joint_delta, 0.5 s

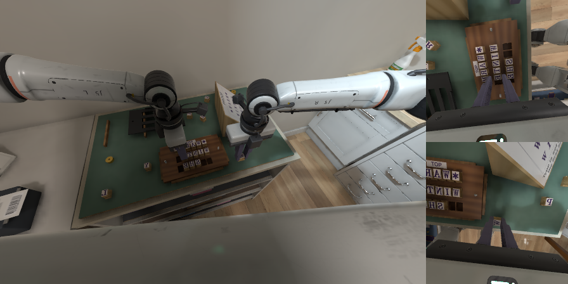R joints 87 38 -100 116 -97 80 -111, 380 -129 52, 0 0 -100, 18 -98 0, 20. L joints 97 27 -109 108 -88 73 3, 403 83 66, 0 0 -100, -97 -23 0, 29. Torso joints 355. Base. Head -5 56. Camera 141 -6 511, 56 -4 -83, -8 -100 0

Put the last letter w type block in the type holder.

R516428538475536537847494 L510432514270563521648500
